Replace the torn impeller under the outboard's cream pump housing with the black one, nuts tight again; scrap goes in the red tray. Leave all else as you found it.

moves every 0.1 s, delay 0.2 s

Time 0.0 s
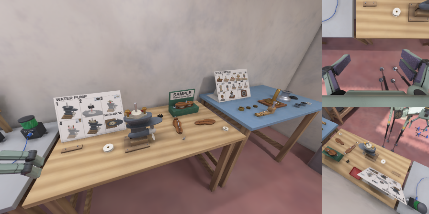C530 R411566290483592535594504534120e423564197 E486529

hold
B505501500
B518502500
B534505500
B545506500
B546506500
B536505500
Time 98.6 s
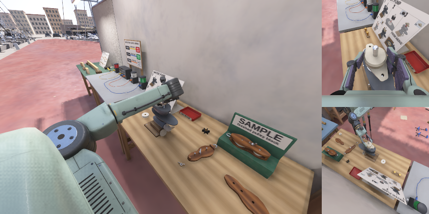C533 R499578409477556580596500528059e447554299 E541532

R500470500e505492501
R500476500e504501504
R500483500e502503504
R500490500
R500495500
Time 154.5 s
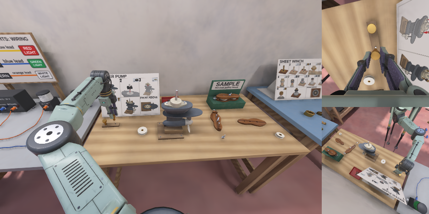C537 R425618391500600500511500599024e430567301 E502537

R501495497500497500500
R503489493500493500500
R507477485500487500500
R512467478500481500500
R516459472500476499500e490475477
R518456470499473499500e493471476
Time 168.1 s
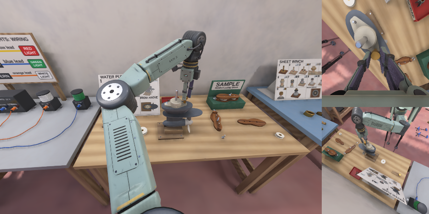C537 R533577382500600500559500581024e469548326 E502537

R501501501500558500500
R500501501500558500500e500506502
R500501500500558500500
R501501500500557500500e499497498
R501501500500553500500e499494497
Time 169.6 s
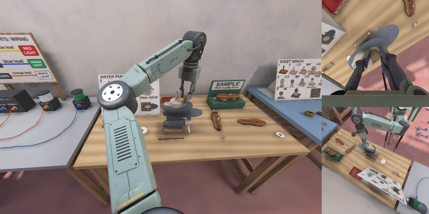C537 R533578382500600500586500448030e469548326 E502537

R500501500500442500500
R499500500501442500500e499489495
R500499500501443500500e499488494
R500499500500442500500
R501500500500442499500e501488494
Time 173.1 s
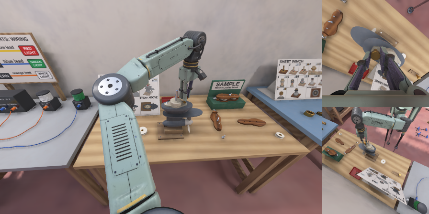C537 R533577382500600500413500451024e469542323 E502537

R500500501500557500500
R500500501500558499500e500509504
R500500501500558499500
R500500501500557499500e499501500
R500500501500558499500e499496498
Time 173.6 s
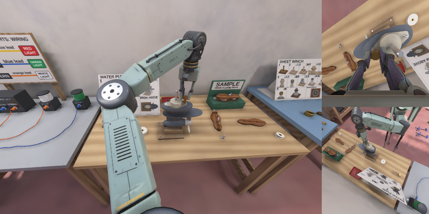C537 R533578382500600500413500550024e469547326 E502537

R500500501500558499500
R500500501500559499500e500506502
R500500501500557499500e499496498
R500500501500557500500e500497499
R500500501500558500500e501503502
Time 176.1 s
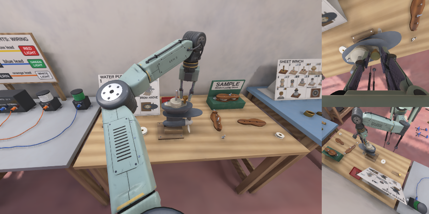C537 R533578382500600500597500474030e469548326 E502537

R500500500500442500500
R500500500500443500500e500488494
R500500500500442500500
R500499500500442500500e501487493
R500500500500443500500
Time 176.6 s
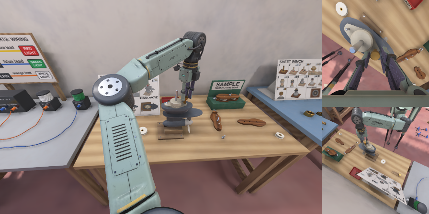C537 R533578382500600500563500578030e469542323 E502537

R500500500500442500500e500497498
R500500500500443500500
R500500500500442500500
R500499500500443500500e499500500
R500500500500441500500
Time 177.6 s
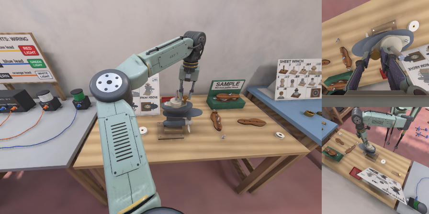C537 R533577382500600500401500517030e469538321 E502537

R500500500500443500500e499502501
R500500500500443500500
R500501500500441500500
R500500500500441500500e500500500
R500500500500443500500
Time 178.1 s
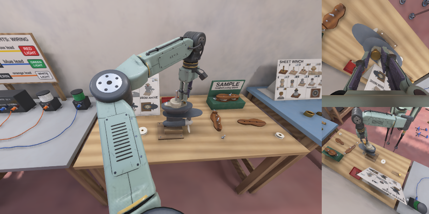C537 R533578382500600500437500423030e469539321 E502537

R500501501500447500500
R500499500500465500500
R500499500500487500500
hold
R500501500500500500500
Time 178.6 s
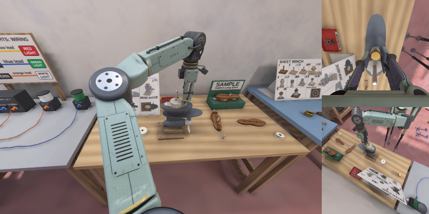C537 R533578382500600500514500401030e469537321 E502537

hold
R500500500500501500470
R500499500500508500500
R501499499500518500500e500501500
R501500499500534500500
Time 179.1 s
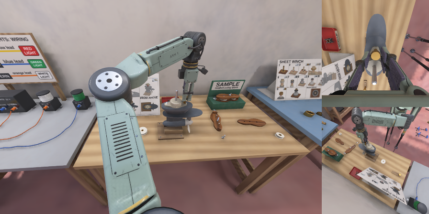C537 R533578382500600500514500401030e469537321 E502537

R500500500500549500500
R500500500500557500500e499512506
R500500500500557500500
R500500500500559500500e500510505
R500500500500558500500
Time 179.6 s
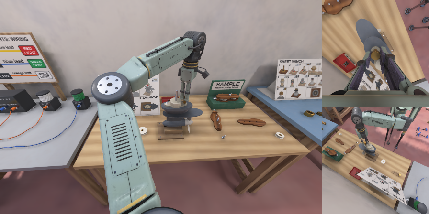C537 R533578382500600500441500419024e469541322 E502537

R500500500500558500500e500511505
R500500500500558500500e500509504
R500500500500558500500
R500500500500558500500e501509504
R500500500500558500500e500505502
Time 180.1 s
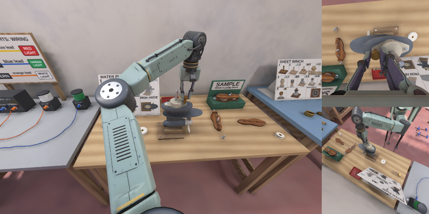C537 R533578382500600500400500501024e469546325 E502537

R500500500500558500500e499496498
R500500500500557500500e500497499
R501500500500557500500
R501500500500559500500e501501501
R501500500500558500500e500495498
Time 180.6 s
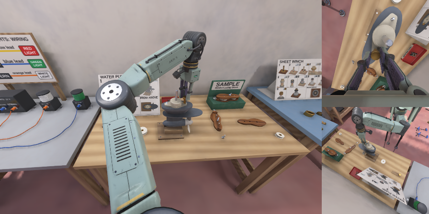C537 R533578382500600500459500591024e469548326 E502537

R501500500500558500500
R501500500500558500500e501505503
R501500500500559500500e500497499
R501500500500559500500e500495498
R501500500500557500500
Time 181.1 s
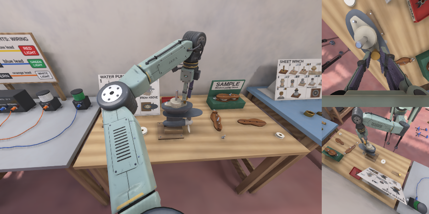C537 R533578382500600500559500581024e469549326 E502537

R501500500500557500500e500500500
R501500500500559500500e500495498
R501500500500558500500
R501500500500557500500e501506503
R501500500500554500500
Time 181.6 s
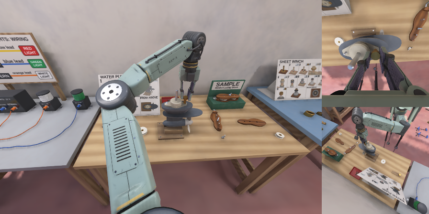C537 R533578382500600500599500489024e469548326 E502537

R501500500500535500500
hold
hold
hold
R501500500500492500514e500496498
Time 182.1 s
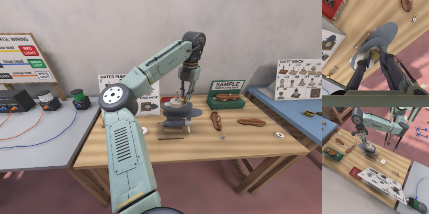C537 R533578382500600500575500434024e469551327 E502537

R501500500500482500506
R500500500500466500500
R500500500500453500500e499492497
R499500500500448500500
R500500499500446500500e499490496
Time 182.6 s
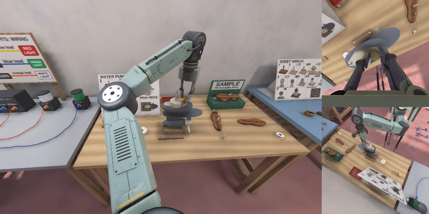C537 R533578382500600500590500456030e469549326 E502537

R500500500500445500500
R500500500500446500500e500489495
R499500500500445500500
R499500500500446500500e500489495
R500500500500446500500
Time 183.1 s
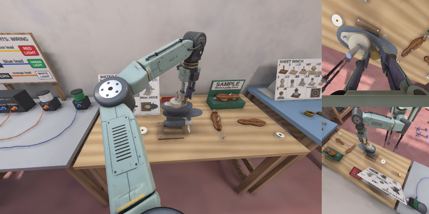C537 R533578382500600500582500557030e469545324 E502537

R501499500500447500500e501489495
R500500500500445500500e501487494
R500500500500445500500e500494497
R500500500500445500500
R500500500500446499500
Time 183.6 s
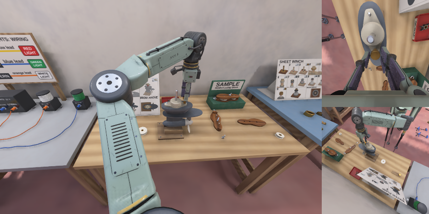C537 R533578382500600500508500600030e469539322 E502537

R500500500500446499500e499503501
R500500500500446500500
R500500500500445500500
R500499500500446500500e500501501
R500500500500445500500
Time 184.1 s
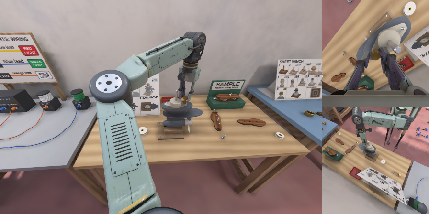C537 R533578382500600500416500553030e469539321 E502537

R500501501500445500500e500502501
R500500500500446500500
R500500499500445500500
R500500500500445500500e499503501
R500500500500446500500
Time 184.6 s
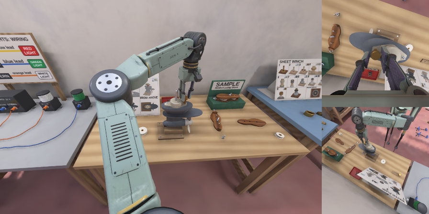C537 R533578382500600500409500459030e469539321 E502537

R500500500500446499500
R500499500500450500500e499502500
R500500500500467500500
hold
hold
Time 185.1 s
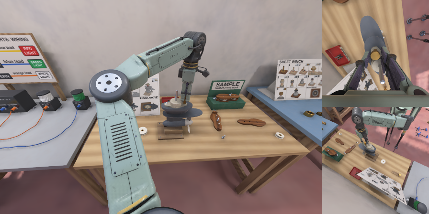C537 R533578382500600500479500402030e469539321 E502537

hold
R500499500500508500470
R500499500500518500500
R500500500500534500500
R500500500500548500500e500510505
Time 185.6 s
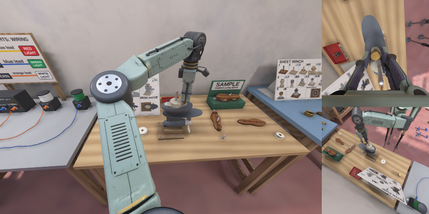C537 R533578382500600500476500403028e469539322 E502537

R500500500500555500500
R500500500500555500500e500510504
R500500500500555500500
R500500501500555500500e501509504
R500500501500556500500
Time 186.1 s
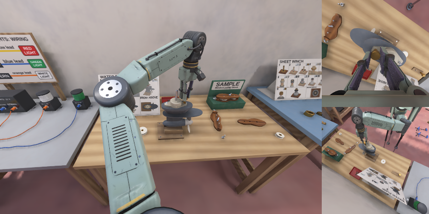C537 R533577382500600500410500456024e469544324 E502537

R500500501500555500500e501508504
R500500501500554500500e501503502
R500500501500556500500e499496498
R500500501500555500500e500498499
R500500501500556500500
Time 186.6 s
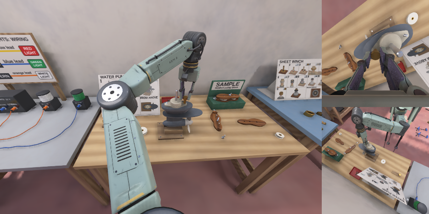C537 R533578382500600500415500552024e469549326 E502537

R500500501500556500500e500500500
R501500501500556500500e499494497
R501501501500555500500
R501501501500554500500e501505502
R501501501500556500500e499501499
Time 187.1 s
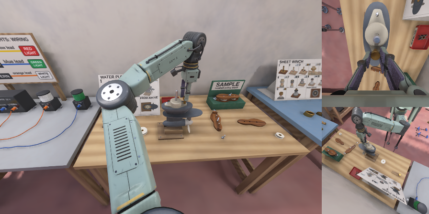C537 R533578382500600500489500599024e469548326 E502537

R501501500500557500500e499494497
R501501500500556500500
R501501500499556500500e501505502
R501501500499555500500e500498499
R501501500500555500500e499496498
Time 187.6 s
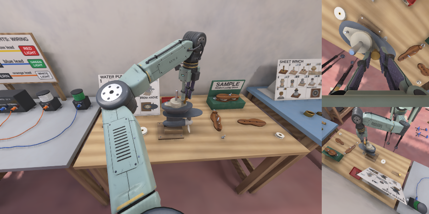C537 R533578382500600501583500555024e469548326 E502537

R501501500500556500500
R500501500500554500500e500508503
R500501500500536500500
hold
hold
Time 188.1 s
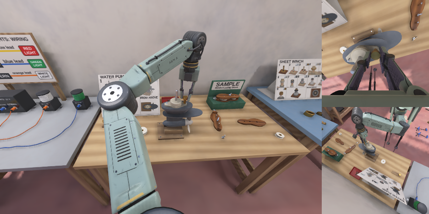C537 R533578382500600500594500466024e469549326 E502537

hold
R501502500500507500500
R501502500500512500500
R501502500499510500500
hold
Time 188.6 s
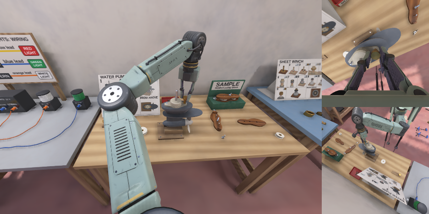C537 R533578382500600501591500458024e469550327 E502537

hold
R500502500500502500515
R500501500500502500507
hold
R500500500
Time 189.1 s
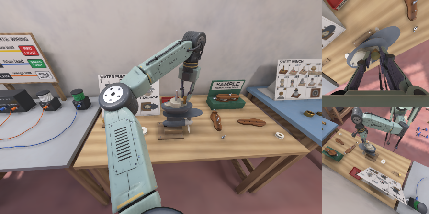C537 R533578382500600500587500451025e470550327 E502537

R500499500
R500494500
R500487500e504490498
R500476500e507483496
R500468500
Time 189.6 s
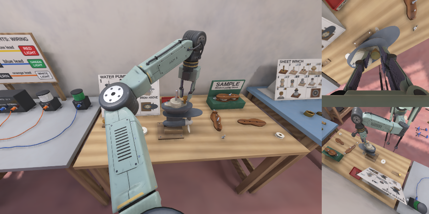C537 R533576382500600500587500450031e470550327 E502537

R499467501500498500500
R496473502500496500500
R488482506500490500500e503487495
R479488511500482500500e497488493
R468492516500473500500e493491493
